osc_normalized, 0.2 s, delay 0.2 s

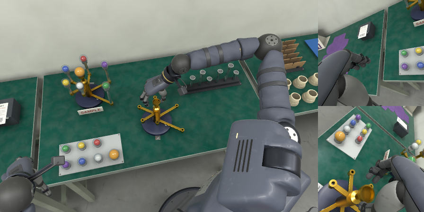R 507 -107 186, 0 0 -100, 51 86 0, 45, tips 15 16 124, 24 76 125, 6 76 125, -10 40 65, -21 39 59. L 472 381 312, 0 0 -100, -100 0 0, 96, tips 15 12 123, 21 -106 124, 4 -106 125, -13 -107 122, -28 -104 102. Base. Camera 98 242 1008, 39 -36 -85, -67 -74 1

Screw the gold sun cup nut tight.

[0.000, 0.074, -0.001, 0.000, 0.000, 0.000, 0.19, 0.003, 0.018, 0.001, 0.000, 0.000, 0.000, 0.000, 0.000, 0.000, 0.000, 0.000, 0.000, 0.000, 0.000, 0.000, 0.000, 0.000, 0.000, 0.000, 0.000, 0.000, -1.00, 0.000, 0.000, 0.000, 0.000, 0.000, 0.000, 0.000, 0.000, 0.000, 0.000, 0.000, 0.000, 0.000, 0.000, 0.000, 0.000, 0.000, 0.000]
